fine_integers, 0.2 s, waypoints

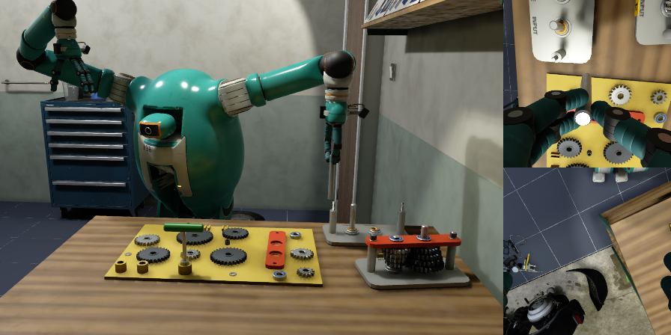R 314 -198 402, 0 0 -100, 0 100 0, 126, tips 0 -75 146, 12 74 147, -12 74 147. L 222 622 248, 1 0 -100, 91 42 1, 4, tips 0 11 145, 12 -7 146, -12 -12 146. Base. Camera 1348 933 507, -87 -42 -24, -44 90 1
31443,-19790,40191,13,31403,27,12610,0,-7489,14558,1152,7363,14674,-1151,7363,14674,22173,62208,24823,16859,26407,45,366,0,1129,14539,1151,-700,14628,-1151,-1195,14647,0,0,0

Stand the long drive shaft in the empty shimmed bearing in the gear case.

31453,-19806,40193,13,31404,17,12610,0,-7487,14560,1152,7360,14675,-1152,7360,14675,18281,65852,24306,16875,26447,60,0,0,631,14339,1152,-534,14527,-1152,-584,14423,-10,17,0
